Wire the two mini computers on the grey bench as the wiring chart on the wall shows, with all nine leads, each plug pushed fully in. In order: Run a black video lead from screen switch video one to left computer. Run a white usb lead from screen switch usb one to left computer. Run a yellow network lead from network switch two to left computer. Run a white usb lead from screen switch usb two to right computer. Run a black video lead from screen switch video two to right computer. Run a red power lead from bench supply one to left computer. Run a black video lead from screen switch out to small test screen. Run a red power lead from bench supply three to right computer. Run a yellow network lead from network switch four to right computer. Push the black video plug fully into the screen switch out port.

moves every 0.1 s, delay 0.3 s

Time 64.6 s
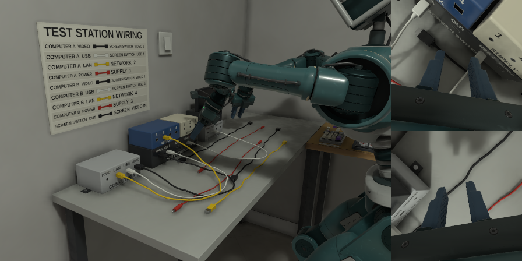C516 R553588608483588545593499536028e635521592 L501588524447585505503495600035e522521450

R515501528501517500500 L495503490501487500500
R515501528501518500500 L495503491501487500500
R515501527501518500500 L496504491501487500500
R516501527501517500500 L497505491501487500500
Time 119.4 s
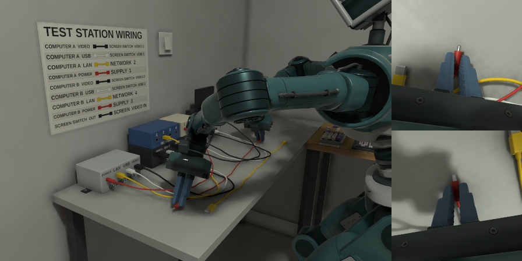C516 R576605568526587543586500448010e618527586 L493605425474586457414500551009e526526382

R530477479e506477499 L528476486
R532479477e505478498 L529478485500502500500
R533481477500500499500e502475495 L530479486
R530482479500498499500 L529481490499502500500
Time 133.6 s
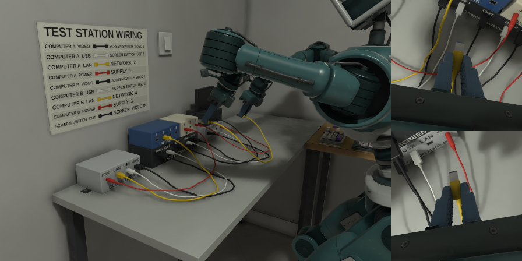C516 R554580579464586535570500572013e638513592 L511567500453587518536500593013e519508418

R478510513500493500500 L474508520
R482507511500498500500 L481506513
R490504506 L489503506
L497501502500500500500
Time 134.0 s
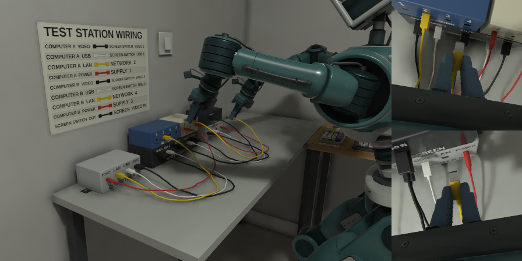C516 R543585585458586527554500584013e636516592 L498569512458587526553500585013e518511423

hold
hold
hold
hold
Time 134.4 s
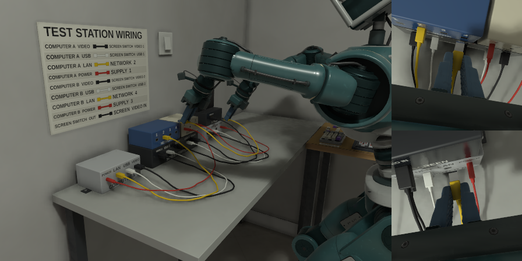C516 R540586587457586527553500585013e633517591 L494571515457587526553500585013e518513426

hold
R498510497500500499500 L501510502
R496520495499499498500 L502520504500501501500
R494524495498499498500 L501525506
R494522496 L501523506501501500500
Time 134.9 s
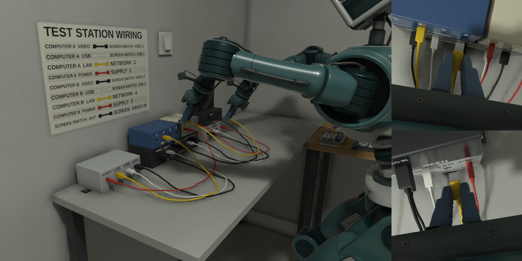C516 R540586587457586527553500585013e633517591 L494571515457587526553500585013e518513426

R494517498499500499500 L498516505501500500500
R494511501 L495510504
R493504503 L494505504
R493501504 L493502505
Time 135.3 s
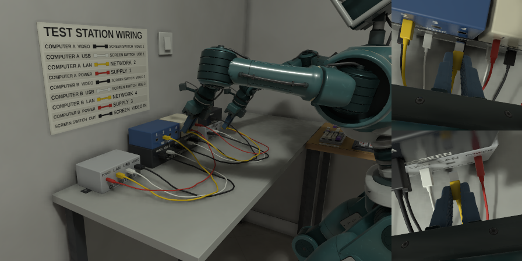C516 R537597585459588525552500585013e628521590 L495581517457586527554500584013e517517428

R492500505 L492500506
R490500506 L490500506
R490500506 L491499505
R490499506 L490499506
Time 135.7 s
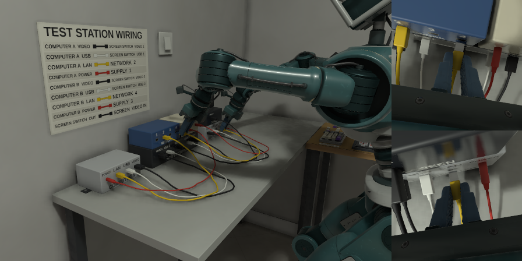C516 R534598586460588524553500585013e625523589 L492583519457586527554500584013e517519431

R490499506 L489499506
R487499508 L488499507
L489499506
R492499505 L492499505
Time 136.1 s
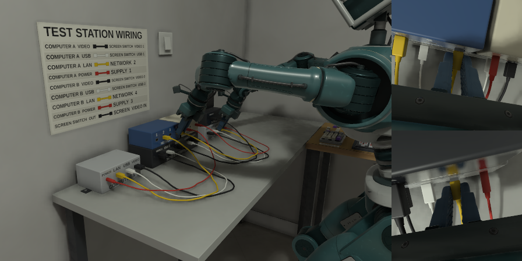C516 R532598588461589524553500585013e622524588 L490583521458587526554500584013e517520433

R496500503 L496500502
R500500500e505496502 L500500499
R501500499e502497501 L501500499
Re500498500
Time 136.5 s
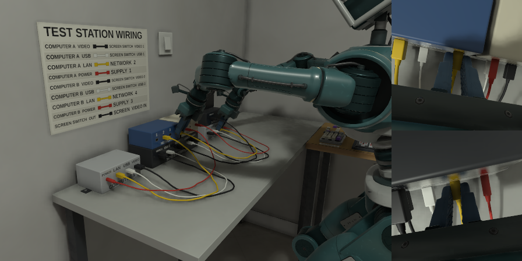C516 R531598588462589524553500585013e621524587 L489583521459587526553500584013e517520434

R500500500
hold
hold
hold
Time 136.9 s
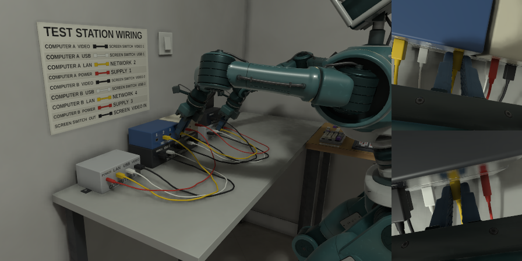C516 R531598588460588524553500585013e622523588 L489583521457586527554500584013e517520433

hold
R501501500
hold
hold
R501501500500500500510 L501500499500500500510
L501500499500500500509
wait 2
R502494498 L502495499
